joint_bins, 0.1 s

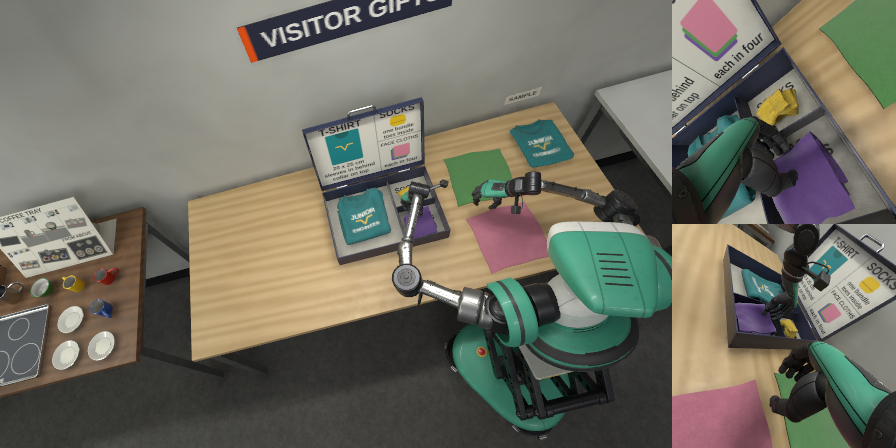R joints 81 22 -59 107 59 -78 23, 505 75 938, 5 7 -100, 63 77 8, 36, tips 15 21 124, 21 72 125, 4 72 125, -13 73 121, -27 75 109. L joints 94 58 -76 88 75 -82 34, 589 306 870, -33 -3 -94, -94 -7 33, 31, tips 15 -24 124, 21 -70 126, 4 -70 125, -13 -70 121, -27 -72 109. Torso joints 166. Base. Camera -147 583 2270, 48 4 -87, -21 -96 -16

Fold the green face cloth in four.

128 128 128 128 128 128 128 94 128 128 128 128 128 128 128 128 128 128 128 128 128 128 128 128 129 129 130 128 129 128 81 128 128 128 128 128 128 128 128 128 128 128 128 128 128 128 128 128 128 128
